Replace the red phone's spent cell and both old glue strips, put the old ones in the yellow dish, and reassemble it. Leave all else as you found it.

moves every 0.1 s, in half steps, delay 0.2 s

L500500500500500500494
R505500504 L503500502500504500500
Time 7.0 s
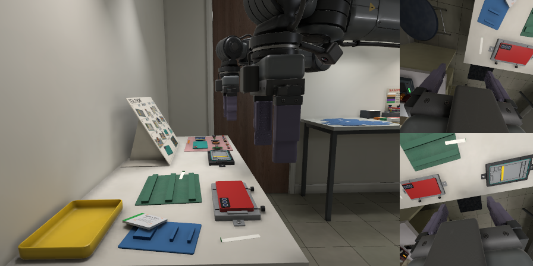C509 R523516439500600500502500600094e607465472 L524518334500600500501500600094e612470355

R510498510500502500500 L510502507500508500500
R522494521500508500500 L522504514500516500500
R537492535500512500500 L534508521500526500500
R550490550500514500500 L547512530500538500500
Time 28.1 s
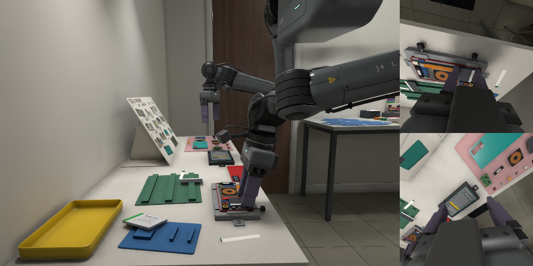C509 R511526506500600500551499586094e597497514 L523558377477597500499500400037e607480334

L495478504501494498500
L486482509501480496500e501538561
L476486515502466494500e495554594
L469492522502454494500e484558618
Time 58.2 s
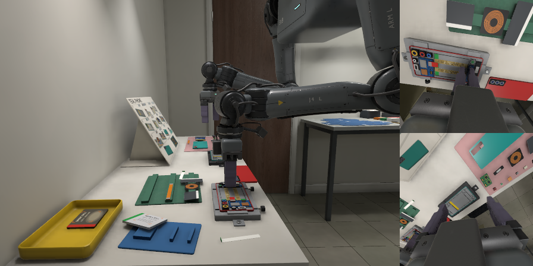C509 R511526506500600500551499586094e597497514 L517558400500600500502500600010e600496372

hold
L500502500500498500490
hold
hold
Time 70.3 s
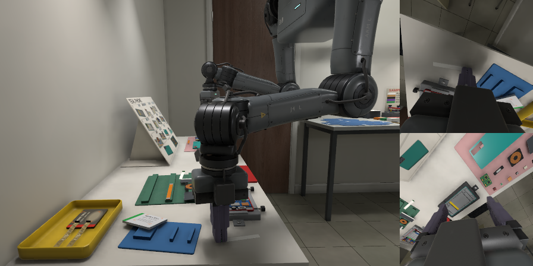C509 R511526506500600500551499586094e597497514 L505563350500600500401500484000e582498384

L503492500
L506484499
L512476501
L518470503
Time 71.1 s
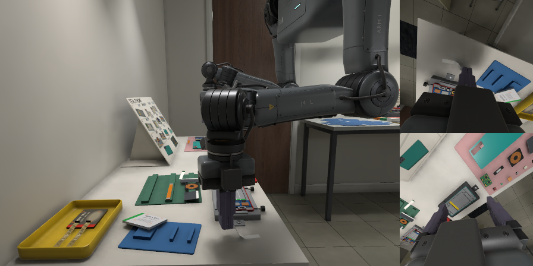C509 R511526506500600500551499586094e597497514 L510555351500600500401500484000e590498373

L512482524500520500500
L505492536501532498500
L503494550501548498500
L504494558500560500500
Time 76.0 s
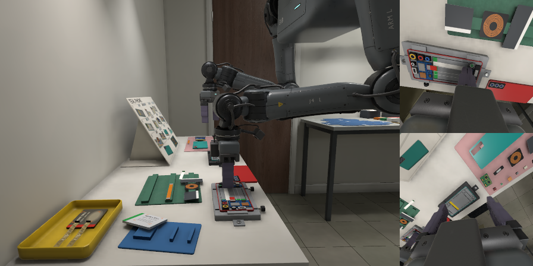C509 R511526506500600500551499586094e597497514 L516559400500600500502500600000e600496373

hold
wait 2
L500490500
L500480500
L500486500
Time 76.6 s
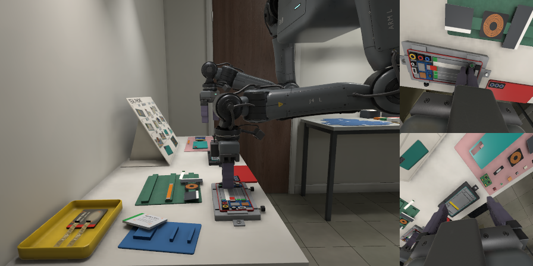C509 R511526506500600500551499586094e597497514 L516558400500600500502500600006e600496373

Le506500502
hold
Le510498510
hold
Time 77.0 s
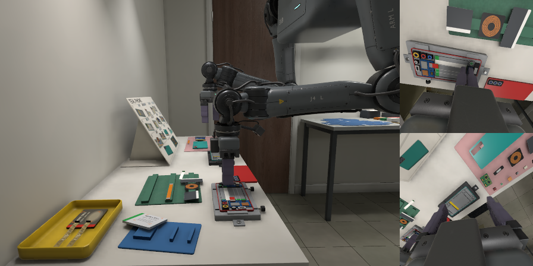C509 R511526506500600500551499586094e597497514 L516556400500600500502500600006e601496372

L498498503500500500503e504500511
L489488514e491504508
L477480530
L457482553500502500500
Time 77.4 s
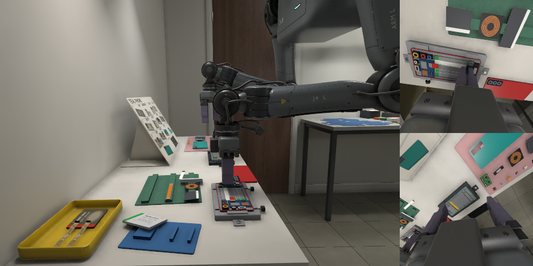C509 R511526506500600500551499586094e597497514 L515555401500600500502500600006e601496374

L444488571498504499500
L435494579
L432498584499502502500
L433500585499504502500
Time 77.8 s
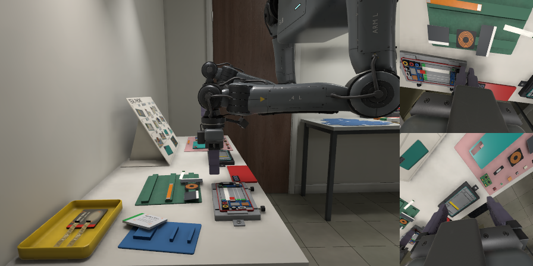C509 R511526506500600501551499586094e597497514 L503552416500600499503501600008e585498378

L435500586
L435500586498502499500
L436504582497504500500
L444512571
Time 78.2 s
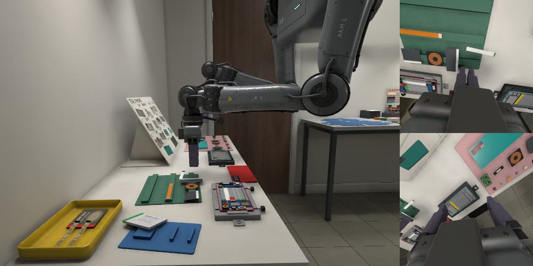C509 R511526506500600501551499586094e597497514 L489553435500600497506503600008e565497389

L458520556
L476524532
L489522514502502501500
hold
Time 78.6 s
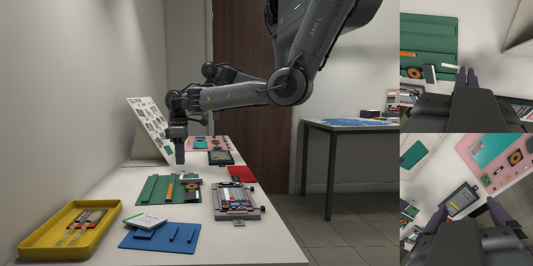C509 R511526506500600501551499586094e597497514 L479556447500600496507504600008e554492399

L500504500500500500500
hold
hold
L506502499
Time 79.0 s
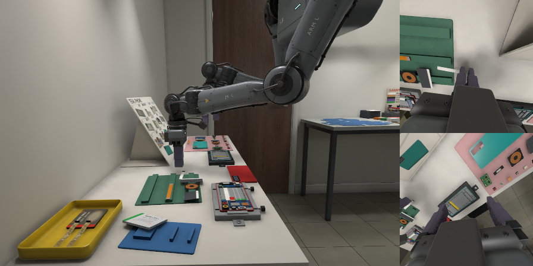C509 R511526506500600500551499586094e597497514 L479558447500600496507504600008e553491399

L510508500
L514516501
L517520500
L513520500
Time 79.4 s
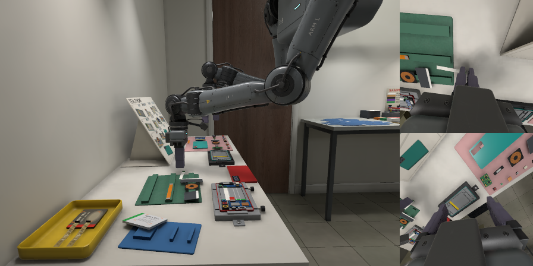C509 R511526506500600500551499586094e597497514 L480560448500600496507504600008e554492399

L506514499
L499506502
L497502500
hold
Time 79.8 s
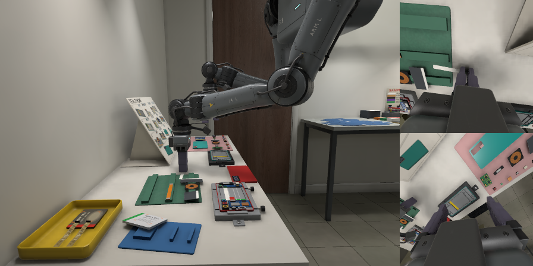C509 R511526506500600500551500586094e597497514 L482563448500600496507504600008e555492399

L501500498500498500492
hold
L500500500500500500500
hold
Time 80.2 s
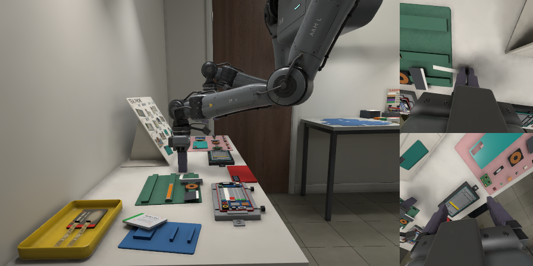C509 R511526506500600500551499586094e597497514 L482563447500600497507503600008e555492399

hold
hold
hold
hold
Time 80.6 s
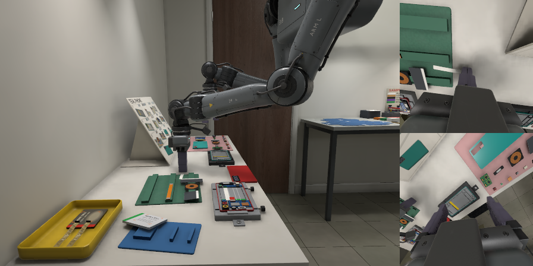C509 R511526506500600500551499586094e597497514 L482563447500600496507504600000e555492399

L500494500
L501484496
L500476490
L499472482
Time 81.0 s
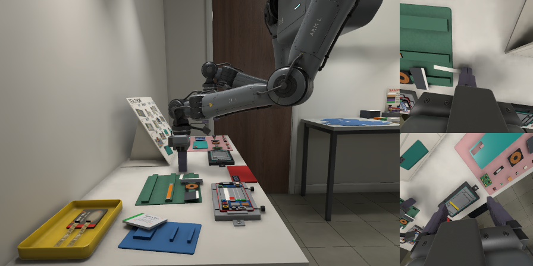C509 R511526506500600501551499586094e597497514 L482561447500600497507503600000e556493398

L500466477
L499462474
L502464474
L509468472
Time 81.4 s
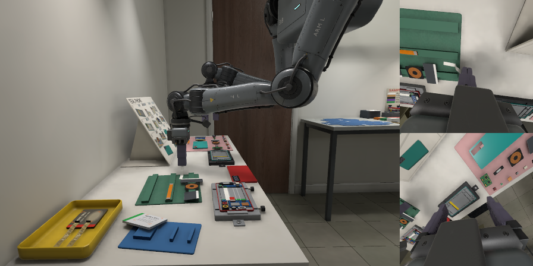C509 R511526506500600500551500586094e597497514 L482554442500600497507503600000e557494395

L528478463
L544488455500498500500
L559492442503496500500
L565492434
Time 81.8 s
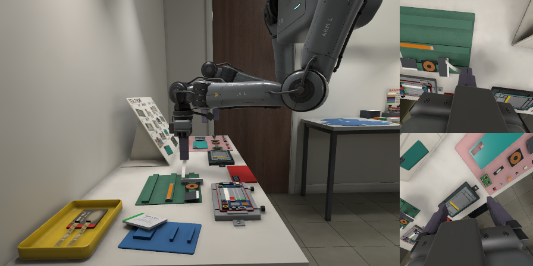C509 R511526506500600500551500586094e597497514 L487549434500600497506503600000e564496388

L570492430501498498500
L570490430500498500500
L570490430500496500500
L570492430501496498500
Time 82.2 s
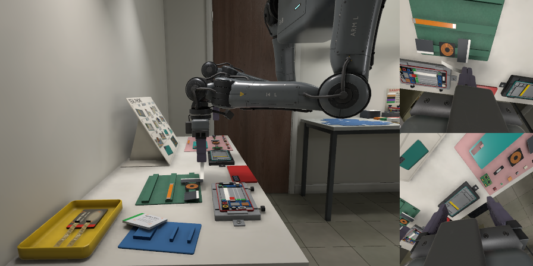C509 R511526506500600500551500586094e597497514 L502547419499600499504501600000e582498378

L565494437
L557500445501498498500
L540510460
L522518477
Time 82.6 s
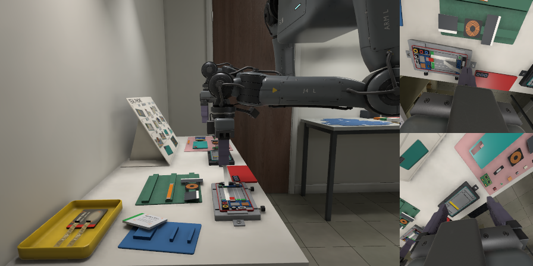C509 R511526506500600500551500586094e597497514 L517545405500600500502500600000e600496371

L508522489
L502520497
L500512500
hold
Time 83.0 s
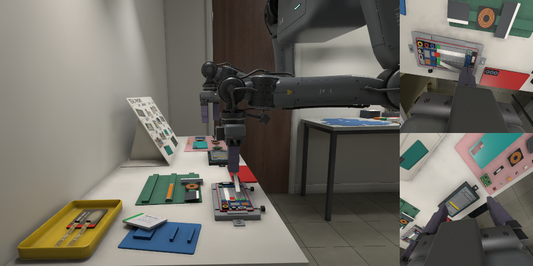C509 R511526506500600500551500586094e597497514 L520550402500600500502500600000e605495371

hold
hold
hold
hold
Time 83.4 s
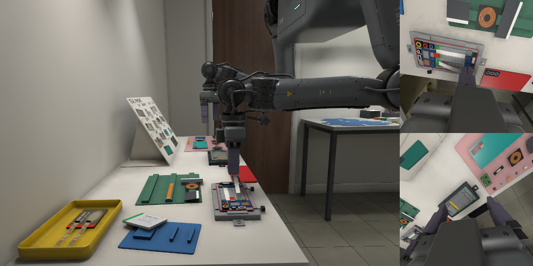C509 R511526506500600500551499586094e597497514 L520550402500600500502500600000e605495371

hold
hold
hold
L501506498502500501500
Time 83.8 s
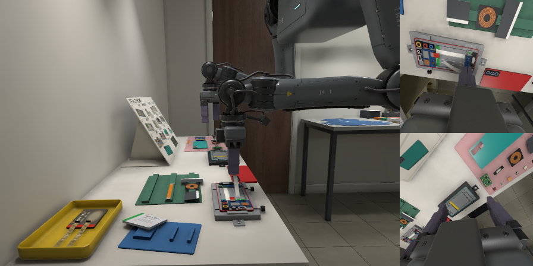C509 R511526506500600500551499586094e597497514 L520550402500600500502500600000e605495371

L501512496
L502514491
L501514488
L500516490
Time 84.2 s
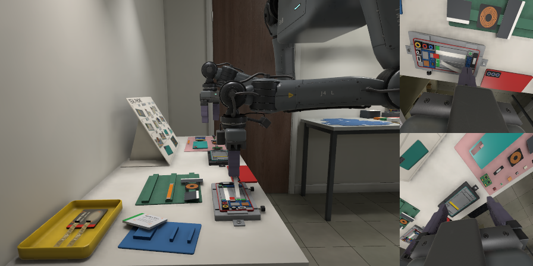C509 R511526506500600500551499586094e597497514 L520552401500600500502500600000e606495372

L499518494
L500518500
L500518503
L499516504
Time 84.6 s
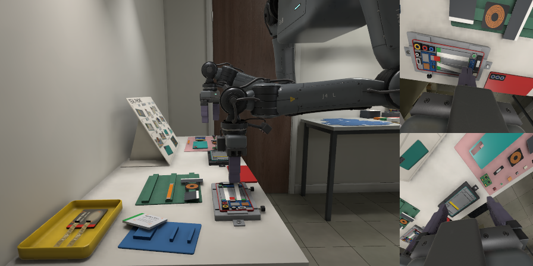C509 R511526506500600500551499586094e597497514 L520556399500600501502499600000e607494373

L499512504
hold
hold
hold
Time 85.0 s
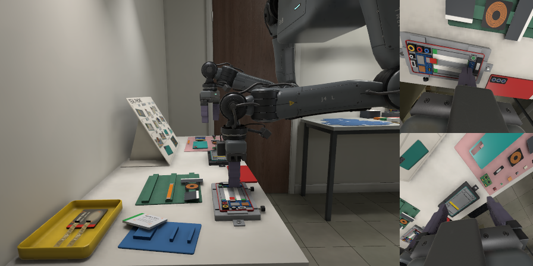C509 R511526506500600500551499586094e597497514 L520559400500600500502500600000e606495374

hold
hold
L501500498
hold
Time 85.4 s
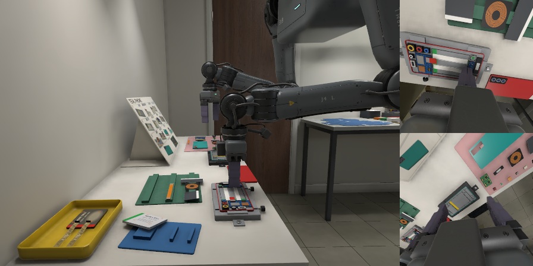C509 R511526506500600500551499586094e597497514 L520558400500600500502500600000e606495374

hold
L501502498
L501504498499500502510
L501502498499500502508
hold
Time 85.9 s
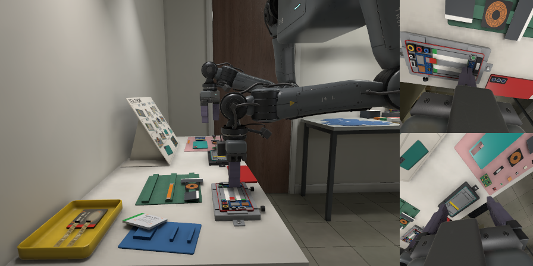C509 R511526506500600500551499586094e597497514 L520559400500600500502500600000e606494373

hold
hold
hold
hold
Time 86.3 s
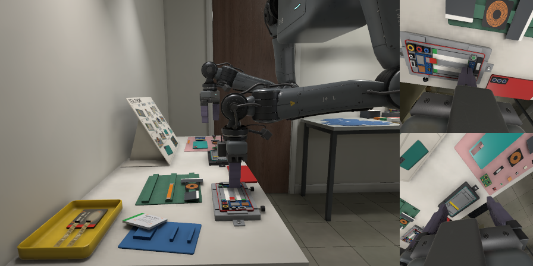C509 R511526506500600500551499586094e597497514 L520559400499600500502500600006e607494373

hold
L499494502
L498488499
L496490489
L494498475
L491500458
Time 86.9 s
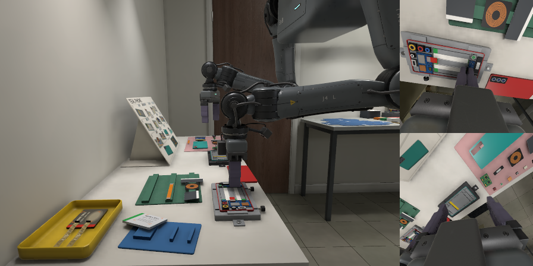C509 R511526506500600500551499586094e597497514 L520557399499600500502500600006e607494373

L488502446
L491506456
L495512474
L498516489
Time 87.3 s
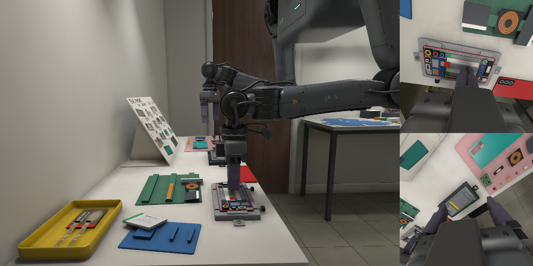C509 R511526506500600500551500586094e597497514 L518557390499600500502500600006e607495378

L501514496
hold
hold
L500500500
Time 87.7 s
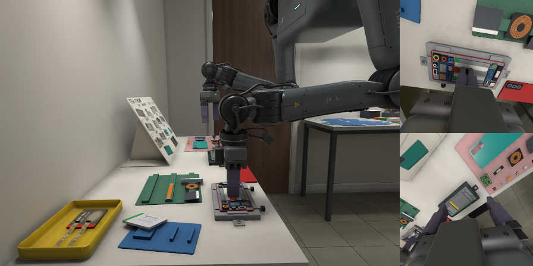C509 R511526506500600500551499586094e597497514 L517559388499600500502500600006e607494379

L498492499500500500540
L494478495500502500540
L486468492499504502540
L466472482496510502540
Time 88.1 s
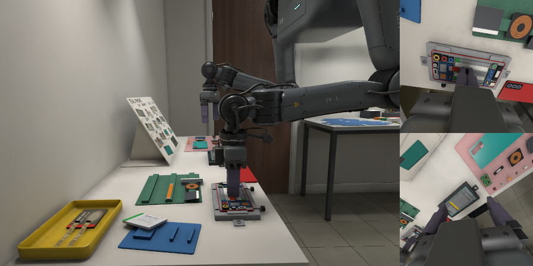C509 R511526506500600500551499586094e597497514 L517558387500600500502500600006e607495379

L447482467493518502540
L427488457492524504531
L416494449490528503500
L411498445489530504500
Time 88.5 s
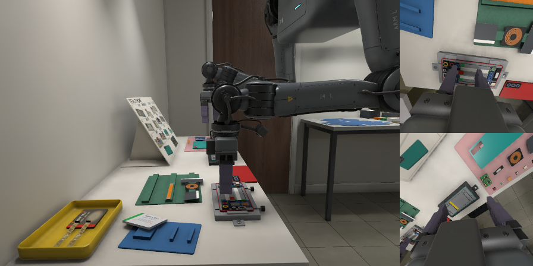C509 R511526506500600500551500586094e597497514 L508553382498600497512503599059e598497376

L410500447489530504500
L413500447488530503500
L414502448488528503500
L426508455489524502500
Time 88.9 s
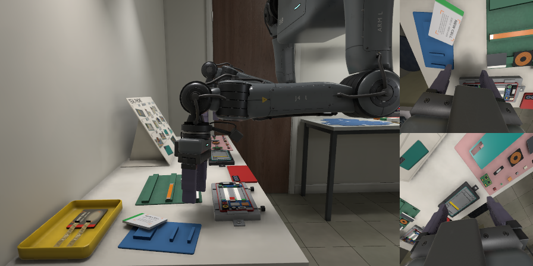C509 R511526506500600501551499586094e597497514 L488553370494599490534512593068e580498372

L441514465492518501500
L466518479496512502500
L484518491499506502500
L495512496
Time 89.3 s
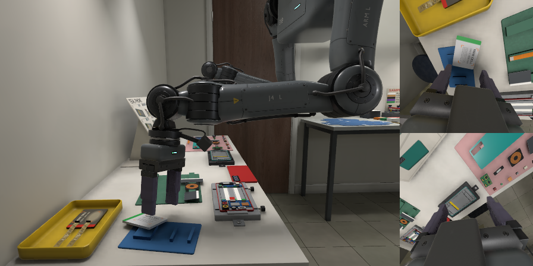C509 R511526506500600500551500586094e597497514 L473555361490598484549519585068e569496367

hold
L500500500500500500500
hold
L502502501
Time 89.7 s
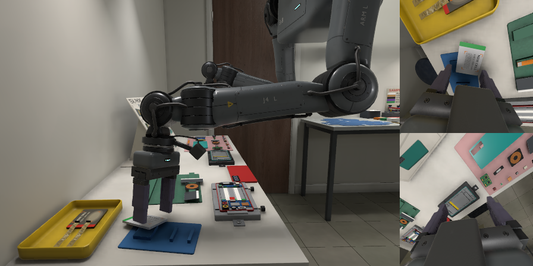C509 R511526506500600500551499586094e597497514 L472557360490598484551519584068e568496366

L500508500
L500516500
L499518502
L500516503
L502510501
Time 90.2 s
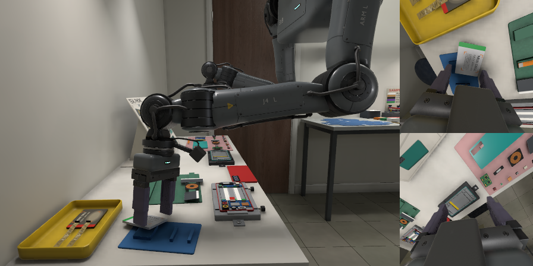C509 R511526506500600500551499586094e597497514 L472559360490598484551519584068e567496366

L500504500
hold
L500500500500500500486
L500500500
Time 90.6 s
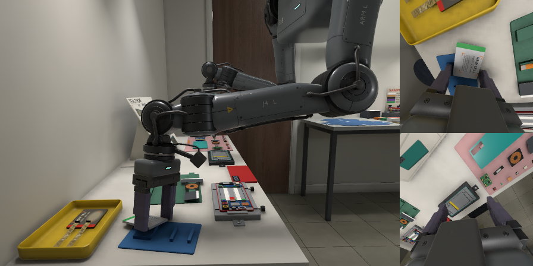C509 R511526506500600500551499586094e597497514 L472561361490598484551519584068e567496366

hold
hold
hold
hold
hold
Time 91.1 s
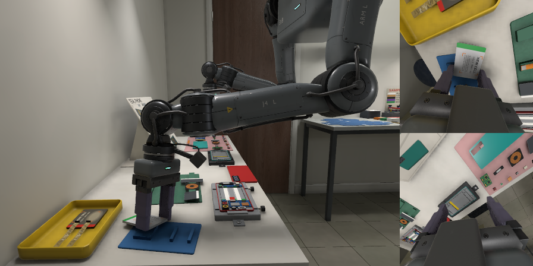C509 R511526506500600500551499586094e597497514 L472561361490598484551519584057e567496366

hold
L500490500
L502478501500498500500
L506466505500492500500
L512462511502484501500
L523468520506470505500
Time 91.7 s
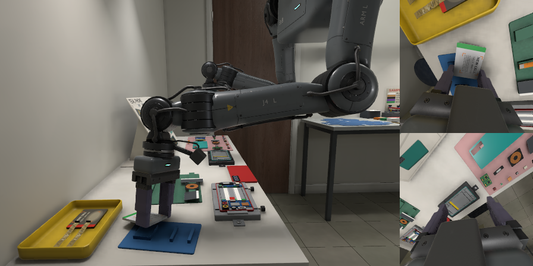C509 R511526506500600500551499586094e597497514 L473558361490598483549519585057e568496366

L534478531508454506500
L546490539511442506500
L549498544512434507500
L552500544512430507500
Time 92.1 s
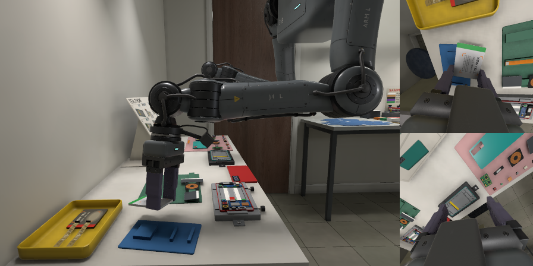C509 R511526506500600500551499586094e597497514 L479552366491599486523516596057e575497370

L554500545511430506500
L552500547511430506500
L552500547511430506500
L554500545512430504500
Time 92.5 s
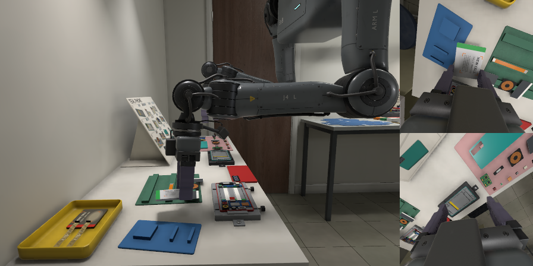C509 R511526506500600500551499586094e597497514 L490552376492599490470507595057e585498371

L552500544510430503500
L551500546512430501500
L551500546512430501500
L551502546510430500500
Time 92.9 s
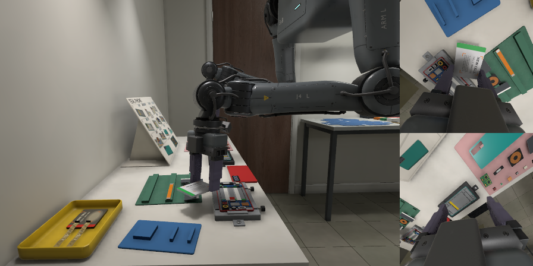C509 R511526506500600500551499586094e597497514 L502551387493600495425498566057e593497370

L549502542508434499500
L541506536508446499500
L531510528506458499500
L520512517504472498500
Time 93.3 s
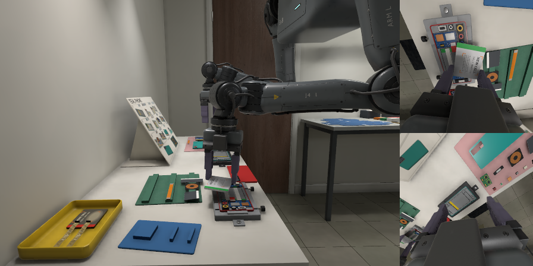C509 R511526506500600500551499586094e597497514 L513552396494600499402495520057e598496368

L510514507501486498500
L505508504
hold
hold
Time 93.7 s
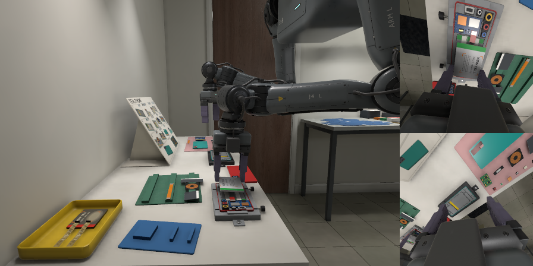C509 R511526506500600500551499586094e597497514 L517555400495600501400495501057e599496369

hold
L497508500502500501500
L496516502
L499516502501500498500
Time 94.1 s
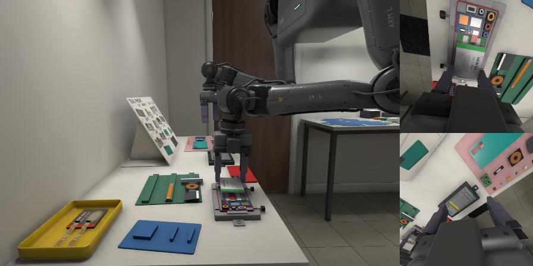C509 R511526506500600500551499586094e597497514 L517555400495600501400495502057e600496371

L501512498
L504506498
L507502498
L506502499501500496500
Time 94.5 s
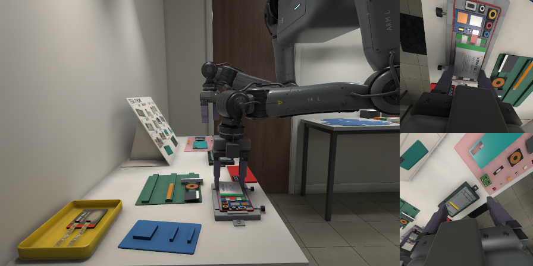C509 R511526506500600500551499586094e597497514 L517558400495600502400495501057e601496375

L501504498502502491500
L500504493500500493500
L498502486
L499500484
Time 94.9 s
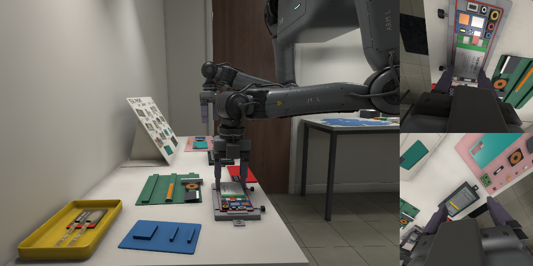C509 R511526506500600500551499586094e597497514 L517558399500600502400500502057e599496373

L500500487
hold
L498502496
L498504496
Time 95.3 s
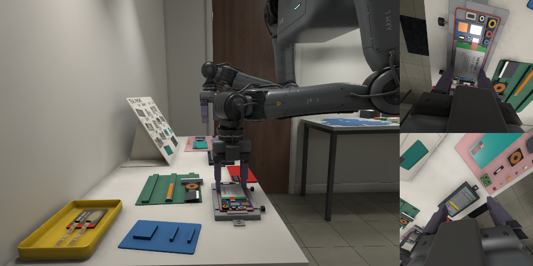C509 R511526506500600501551499586094e597497514 L517558397500600502400500502057e600496374

L498506496500500500510
L498504499500500500508
hold
hold
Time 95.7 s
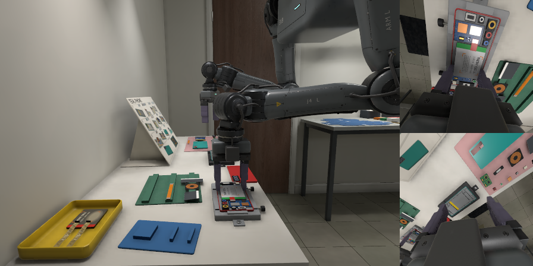C509 R511526506500600500551499586094e597497514 L517559396501600501400501502057e599496374

hold
hold
hold
hold
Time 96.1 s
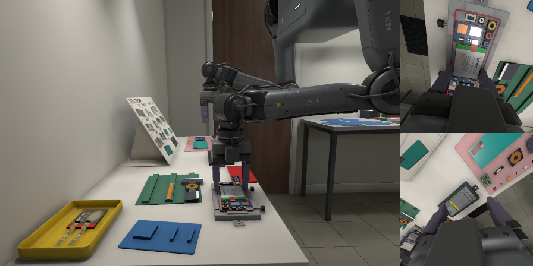C509 R511526506500600500551499586094e597497514 L517559396500600501400500501065e600496375

hold
L498500499
L500500497499500502500
L499500494
L499500494497500500500
L500500497
hold
